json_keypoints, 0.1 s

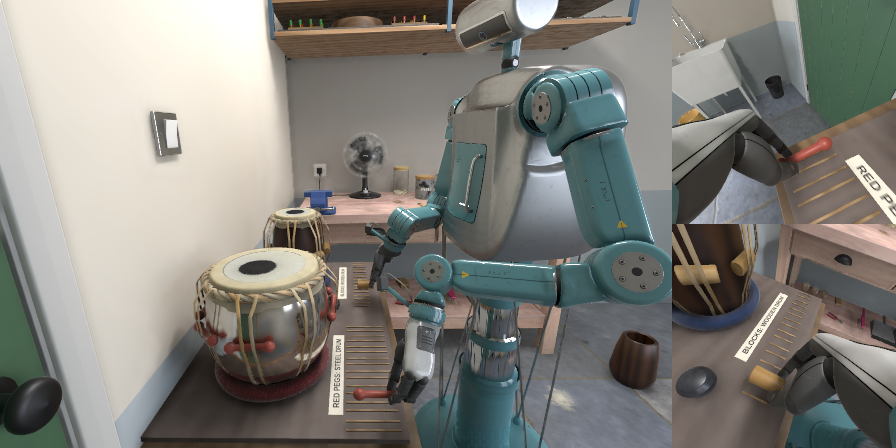R 357 -59 79, 39 30 -87, -7 -93 -36, 11, tips 15 28 124, 16 64 125, 7 44 66. L 363 380 79, 38 -11 -92, 2 -99 13, 1, tips 15 -35 124, 16 -57 126, 7 -44 67. Base. Camera 449 854 526, 1 -96 -27, -100 -1 -3
{"right": {"points": [310.0, -95.1, 183.5, 358.2, -44.1, 84.9, 356.2, -73.0, 73.8], "thumb": [15.0, 28.1, 124.2], "index": [15.5, 63.9, 125.2], "middle": [6.8, 44.3, 66.0]}, "left": {"points": [317.2, 393.7, 188.6, 363.4, 369.7, 80.0, 363.0, 390.4, 77.2], "thumb": [14.8, -34.7, 124.2], "index": [15.9, -57.1, 125.7], "middle": [6.7, -44.1, 67.3]}, "base": [0.0, 0.0, 0.000]}

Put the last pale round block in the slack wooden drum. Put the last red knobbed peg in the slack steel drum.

{"right": {"points": [299.4, -129.6, 202.8, 357.2, -76.0, 111.8, 354.7, -93.4, 102.2], "thumb": [16.1, 37.1, 121.7], "index": [16.5, 54.9, 122.6], "middle": [6.8, 44.3, 64.0]}, "left": {"points": [315.9, 394.5, 212.9, 369.7, 358.5, 111.4, 368.2, 377.7, 105.7], "thumb": [15.0, -40.7, 122.7], "index": [16.8, -49.3, 123.3], "middle": [6.7, -44.1, 64.3]}}
